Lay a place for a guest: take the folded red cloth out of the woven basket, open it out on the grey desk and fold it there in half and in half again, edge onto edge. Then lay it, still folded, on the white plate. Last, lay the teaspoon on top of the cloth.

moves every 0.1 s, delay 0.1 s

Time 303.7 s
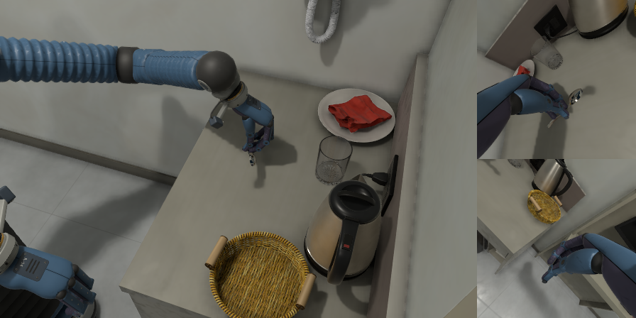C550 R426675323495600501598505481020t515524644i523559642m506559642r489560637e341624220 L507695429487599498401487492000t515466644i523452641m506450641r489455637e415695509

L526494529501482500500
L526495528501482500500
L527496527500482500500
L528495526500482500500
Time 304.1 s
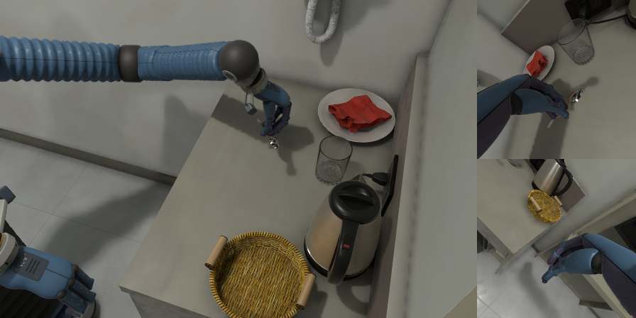C550 R426675323495600501598505481020t515524644i523559642m506559642r489560637e341624220 L519694441487599495407486466000t515466644i523452641m506450641r489455637e418693507

L530495524501482500500
L531496522501483500500
L532496521500483500500
L533496520500484500500
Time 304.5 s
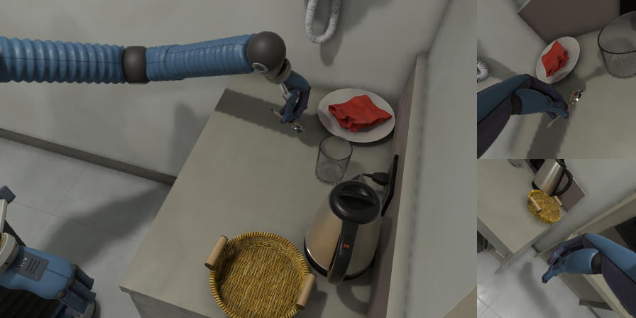C550 R426675323495600501598505481020t515524644i523559642m506559642r489560637e341624220 L532693451488599491419485443000t515466644i523452641m506450642r489455637e423690502

L535496518500485500500
L537497517499486500500
L538497516499487501500
L538497514499487501500
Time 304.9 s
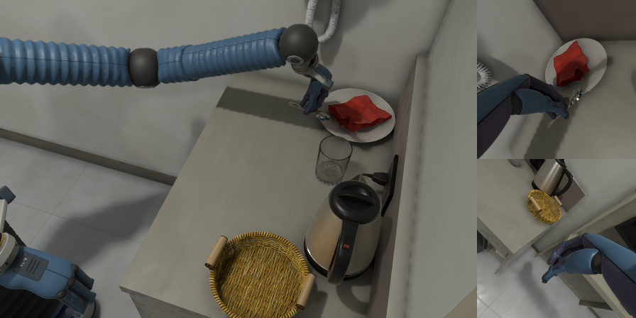C550 R426675323495600501598505481020t515524644i523559642m506559642r489560637e341624220 L548693460489598487434483427000t515466644i523452641m506450642r489455637e431685493

L539497512499487500500
L539498511499487500500
L538499511500486500500
L536500510500487500500
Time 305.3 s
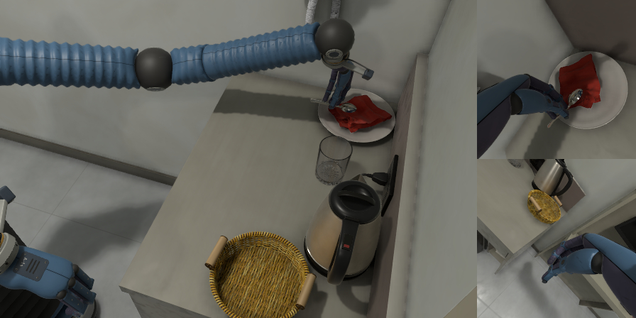C550 R426675323495600501598505481020t515524644i523559642m506559642r489560637e341624220 L565693465489598482450479416000t515466644i523452641m506450642r489455637e441676480

L530502508500490499500
L523504506500493499500
L517507504
L514509501
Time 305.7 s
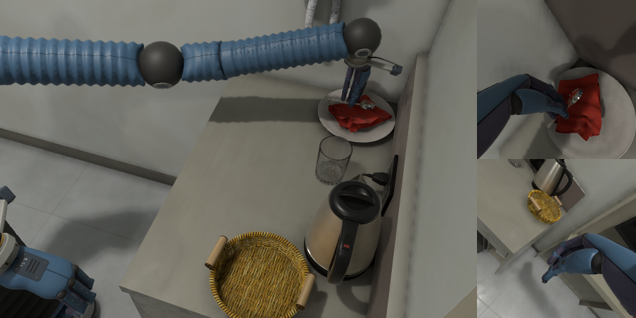C550 R426675323495600501598505481020t515524644i523559642m506559642r489560637e341624220 L578695469491597480462478410000t515466644i523452641m506450642r489455637e449661465

L510509501
L505507499
hold
L498499499
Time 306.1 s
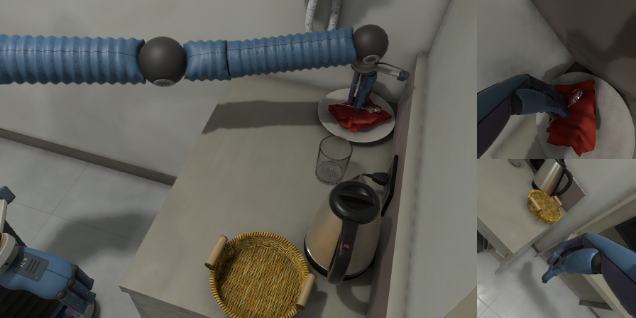C550 R426675323495600501598505481020t515524644i523559642m506559642r489560637e341624220 L582700470491598480462478410000t515466644i523452641m506450642r489455637e452652458

hold
hold
hold
L497498498500498500500
L496499496500497500500
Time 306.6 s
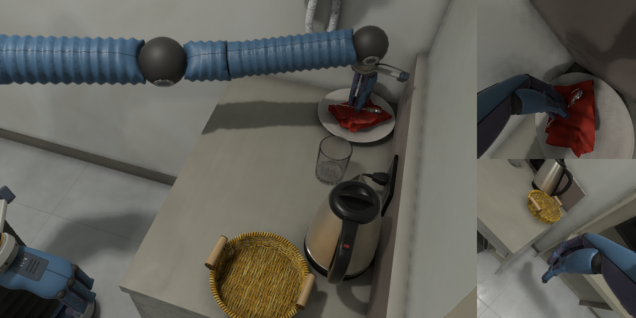C550 R426675323495600501598505481020t515524644i523559642m506559642r489560637e341624220 L582700469491598481462479410000t515466644i523452641m506450642r489455637e453652458

L496499494500497500500
L496501496500497500500
L496500496500497499500
L495501497500497499500
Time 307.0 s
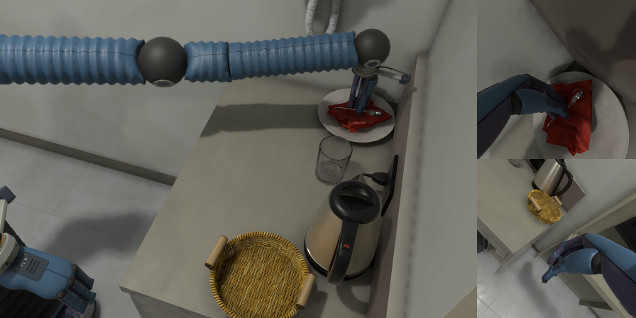C550 R426675323495600501598505481020t515524644i523559642m506559642r489560637e341624220 L583701468492598480466478408000t515466644i523452641m506450642r489455637e453650455

L495502498500498500500
L496501498
L496502498
L496502498
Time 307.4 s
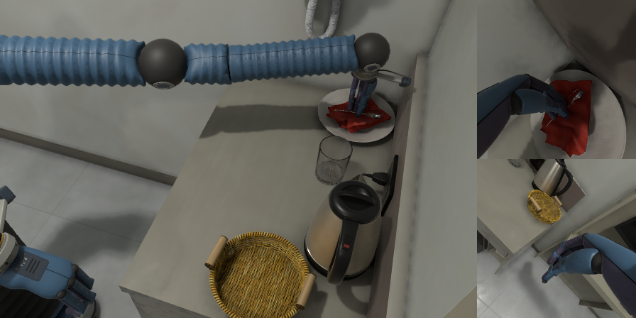C550 R426675323495600501598505481020t515524644i523559642m506559642r489560637e341624220 L582703467493598480469479407000t515466644i523452641m506450641r489455637e453651454

hold
L496497500
hold
hold
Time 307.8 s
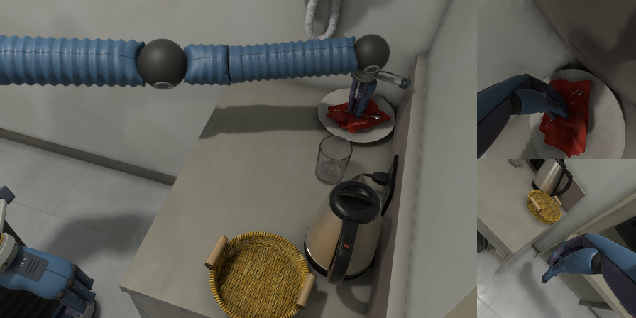C550 R426675323495600501598505481020t515524644i523559642m506559642r489560637e341624220 L582703467493598480469479407000t515466644i523452641m506450641r490457637e453651454

hold
hold
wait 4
L496497499i499504499m500502500
L496496499t500499500i500499500m500498500r500495501
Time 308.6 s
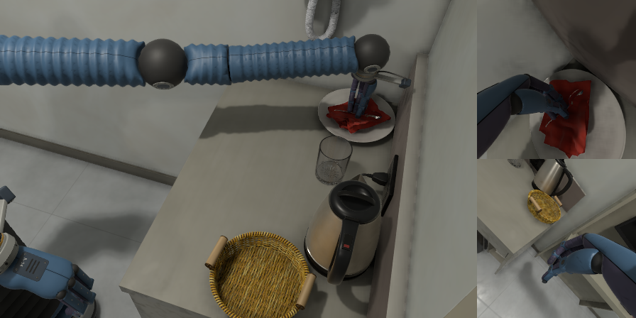C550 R426675323495600501598505481020t515524644i523559642m506559642r489560637e341624220 L582703467493598480469479407000t515466644i523452641m506450641r490456637e453651454

Lt500507500i500492500m500492500r500491501
Lt499511500i501489500m500490500r500486501
Lt500511500i500490500m500492500r500489500
Lt500506500m500496501r500491500
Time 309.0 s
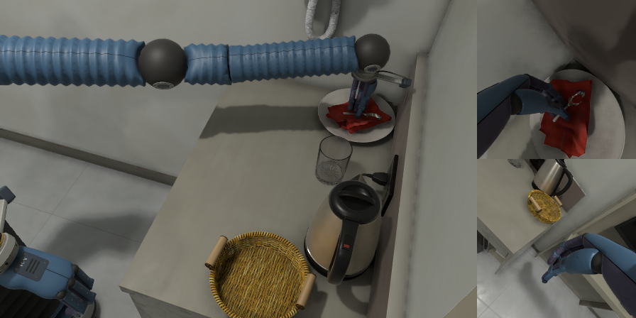C550 R426675323495600501598505481020t515524644i523559642m506559642r489560637e341624220 L582703467493598480469479407014t515472644i523444642m506443641r490447638e453651454

hold
Lr500498500
L496495500
L496490500
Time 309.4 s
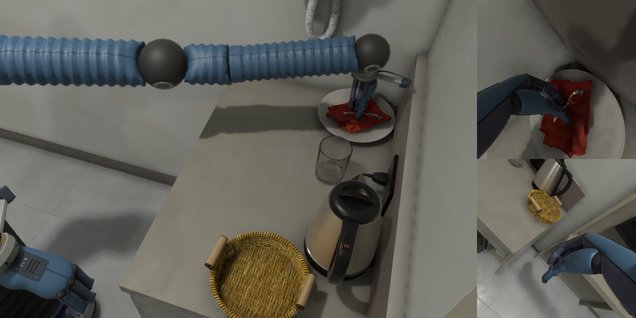C550 R426675323495600501598505481020t515524644i523559642m506559642r489560637e341624220 L583703467493598480469479407024t515478644i523439642m506439642r490438638e453651454

L495485499
L494481499
L492478498501501499500
L490475496503504499500
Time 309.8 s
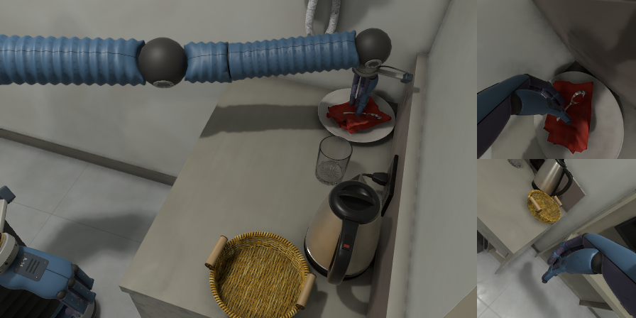C550 R426675323495600501598505481020t515524644i523559642m506559642r489560637e341624220 L582698467493598480469479407024t515478644i523439642m506439642r490438638e453651455

L488478495503505499500
L489483494503505499500
L492490497
L495494498
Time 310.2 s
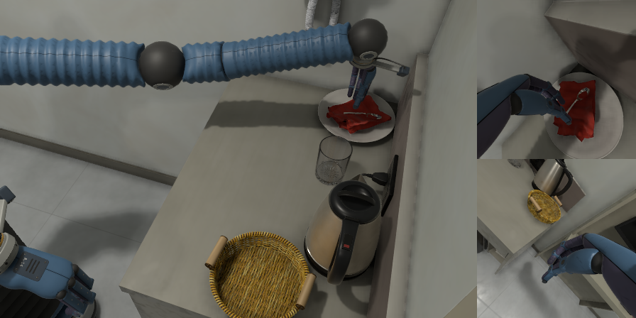C550 R426675323495600501598505481020t515524644i523559642m506559642r489560637e341624220 L579690465494599485463484409024t515478644i523439642m506439642r490438638e451659462

L497496499
hold
hold
L496497499500502499500t500504500i500497501m500496500r500496500
L490495497501504499500t500508500i500493501m500493500r500493500
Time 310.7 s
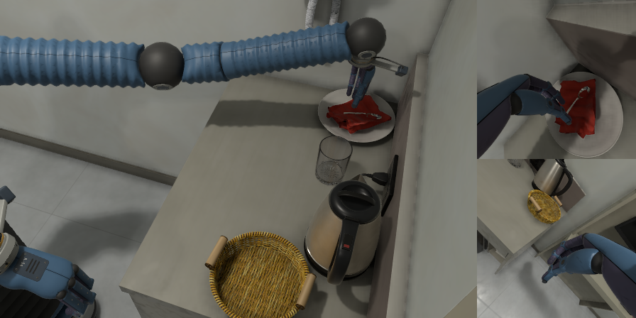C550 R426675323495600501598505481020t515524644i523559642m506559642r489560637e341624220 L578689465493599485462484409024t515478644i523439642m506439642r490438638e450659463

L481492495501507499500t500510500i500491500m500491500r500491500
L471489491501511499500
L463486488502515498500
L458484487502518498500r500499500
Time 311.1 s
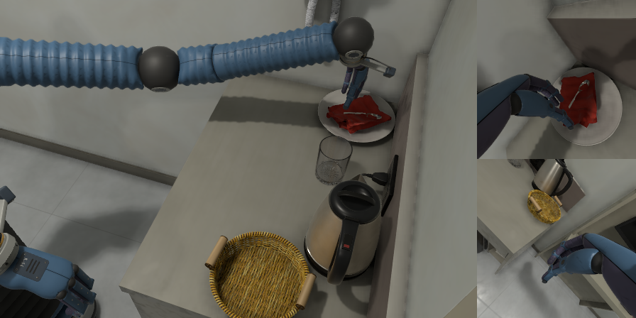C550 R426675323495600501598505481020t515524644i523559642m506559642r489560637e341624220 L571687462494599488453486413043t515488644i523430642m506430642r490429638e446669471

L455484486502519499500
L455484485502519499500
L457484486502518499500
L459485487501517499500
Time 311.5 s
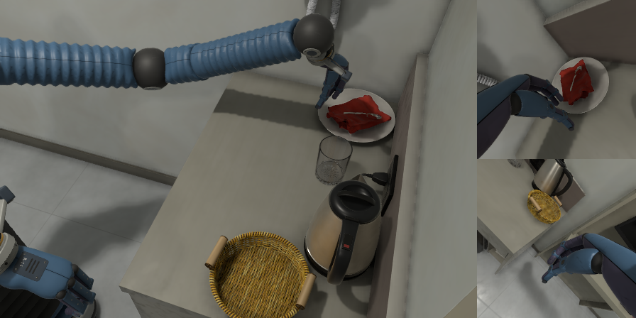C550 R426674323495600501598505481020t515524644i523559642m506559642r489560637e341624220 L553682456495600493431491428045t515489644i523429642m506429642r489428638e436681486

L466487490501514499500
L476491493501510500500
L487494496500505500500
L494496498
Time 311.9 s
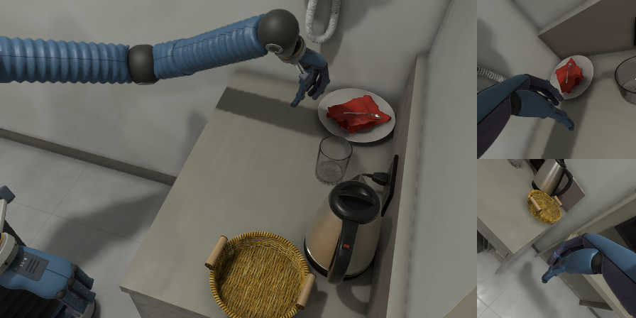C550 R426674323495600501598505481020t515524644i523559642m506559642r489560637e341624220 L540677452496600497417495444045t515489644i523429642m506429642r489428638e430684496

hold
hold
hold
hold
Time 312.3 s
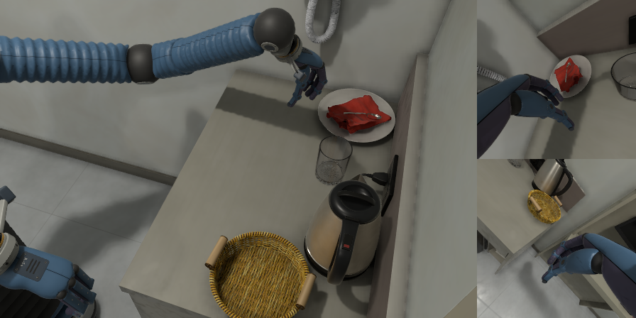C550 R426675323495600501598505481020t515524644i523559642m506559642r489560637e341624220 L538677452496600497417494445045t515489644i523429642m506429642r489428638e429685496

hold
hold
hold
hold
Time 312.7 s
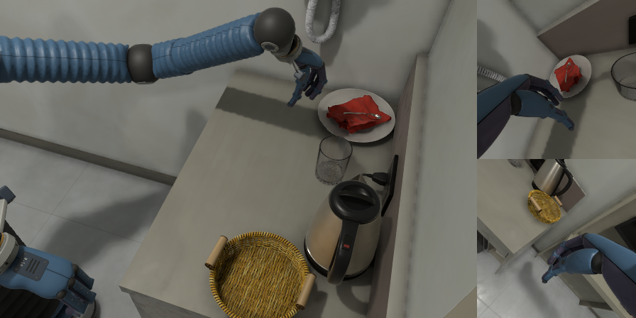C550 R426675323495600501598505481020t515524644i523559642m506559642r489560637e341624220 L538677452495600497417494445045t515489644i523429642m506429642r489428638e429685496

hold
hold
hold
hold
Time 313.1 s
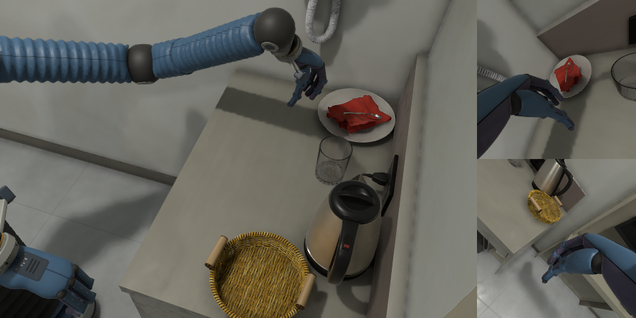C550 R426675323495600501598505481020t515524644i523559642m506559642r489560637e341624220 L538677452495600497417494445045t515489644i523429642m506429642r489428638e429685496

done
